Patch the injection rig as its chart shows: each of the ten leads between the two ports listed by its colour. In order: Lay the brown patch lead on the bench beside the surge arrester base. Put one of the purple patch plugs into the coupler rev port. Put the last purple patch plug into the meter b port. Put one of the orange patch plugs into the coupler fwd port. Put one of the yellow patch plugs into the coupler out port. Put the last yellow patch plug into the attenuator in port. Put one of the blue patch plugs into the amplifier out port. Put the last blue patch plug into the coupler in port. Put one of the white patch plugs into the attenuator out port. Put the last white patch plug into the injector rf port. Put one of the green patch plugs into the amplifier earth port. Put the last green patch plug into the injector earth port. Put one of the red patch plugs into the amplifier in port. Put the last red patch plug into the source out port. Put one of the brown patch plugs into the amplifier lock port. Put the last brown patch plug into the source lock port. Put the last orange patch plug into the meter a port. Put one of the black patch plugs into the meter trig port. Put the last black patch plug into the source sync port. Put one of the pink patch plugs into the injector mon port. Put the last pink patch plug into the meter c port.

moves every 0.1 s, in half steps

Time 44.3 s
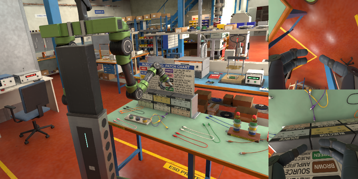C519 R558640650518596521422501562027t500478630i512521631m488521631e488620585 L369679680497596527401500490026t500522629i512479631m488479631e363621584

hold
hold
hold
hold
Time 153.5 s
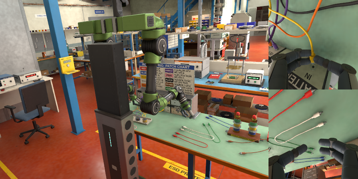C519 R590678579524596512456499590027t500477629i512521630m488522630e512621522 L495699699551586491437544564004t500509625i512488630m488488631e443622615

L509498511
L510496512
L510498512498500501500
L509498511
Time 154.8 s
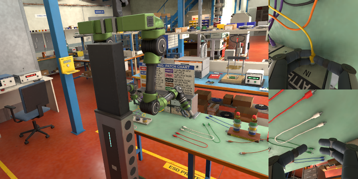C519 R590678579524596513456499590027t500477629i512521630m488522630e513621522 L497699702549586490436544563004t500509625i512488630m488488631e446621620

L522494524
L524492527
L524492527
L518494519
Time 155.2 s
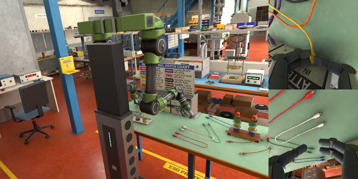C519 R590678578524596513456499590027t500477629i512521630m488522630e513621522 L498699703549587490436544563004t500509625i512488630m488488631e447621623

L513496513
L508496507
L503498500
L499498496
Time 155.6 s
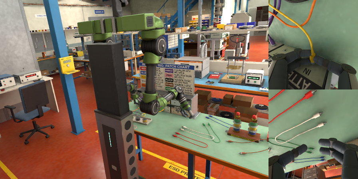C519 R590678579524596513456499590027t500477629i512521630m488522630e513621522 L498699703549586490436544563004t500509625i512488630m488488631e446621622

L498498494
hold
hold
L501498494
hold
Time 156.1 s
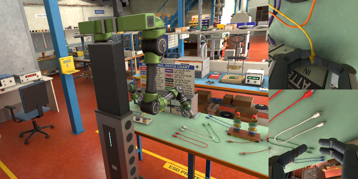C519 R590678579524596512456500590027t500477629i512521630m488522630e513621522 L498699703550586490436544563004t500509626i512488630m488488631e446621621

hold
L499498498
hold
hold
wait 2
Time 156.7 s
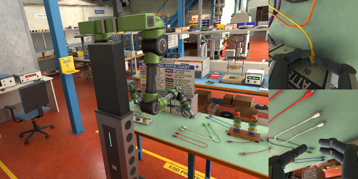C519 R590678579524596512456500590027t500477629i512521630m488522630e512621522 L498699703550586490436544563004t500509625i512488630m488488631e446621621

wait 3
Lt500483488i500516490
L499498496t500490493i500510493m500511492
Lt500504500i500499498m500499497
L499498493t500513504i500491501m500492500
L499498496t500514504i500490500m500490500
Lt500514504i500491501
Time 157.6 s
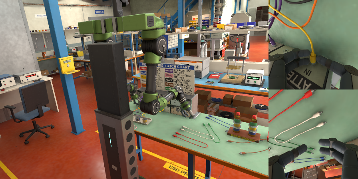C519 R590678579524596512456500590027t500477629i512521630m488522630e512621522 L497699702549586490436544563018t500518628i512482630m488483630e446621620

Lt500505502i500496501m500496501
hold
Lt500498500
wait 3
R500498497 L499494498
